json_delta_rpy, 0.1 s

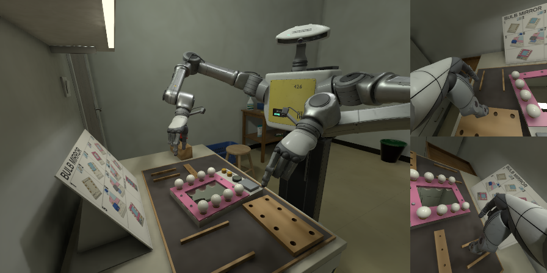R 622 -211 142, 8 5 -100, 84 53 9, 46, tips 12 8 134, 16 93 135, 7 47 80, -11 43 71. L 587 202 165, 22 -29 -93, -96 -24 -15, 46, tips 12 -8 134, 16 -94 136, 7 -47 80, -11 -43 71. Base. Camera 1000 444 426, -59 -75 -29, -77 63 -5

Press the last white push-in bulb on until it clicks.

{}
